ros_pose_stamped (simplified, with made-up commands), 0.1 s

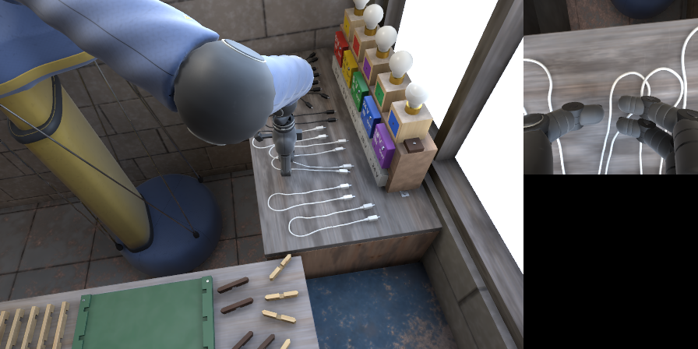R 529 -426 809, 0 0 -100, 39 92 -1, 15, tips 0 -20 158, 15 18 160, -15 18 160. Camera 296 -1047 1683, 14 57 -81, 93 -36 -10
pose: {position: {x: 0.5286, y: -0.4263, z: 0.8088}, orientation: {x: -0.200, y: -0.980, z: 0.002, w: 0.001}}
gripper: {position: 0.0152}
thumb: {thumb_x: 0.0000, thumb_y: -0.0196, thumb_z: 0.1584}
index: {index_x: 0.0152, index_y: 0.0182, index_z: 0.1600}
middle: {middle_x: -0.0152, middle_y: 0.0182, middle_z: 0.1600}

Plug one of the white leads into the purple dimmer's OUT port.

pose: {position: {x: 0.5284, y: -0.4257, z: 0.7952}, orientation: {x: -0.196, y: -0.981, z: 0.002, w: 0.001}}
gripper: {position: 0.0154}
thumb: {thumb_x: 0.0000, thumb_y: -0.0192, thumb_z: 0.1583}
index: {index_x: 0.0152, index_y: 0.0181, index_z: 0.1600}
middle: {middle_x: -0.0152, middle_y: 0.0181, middle_z: 0.1600}
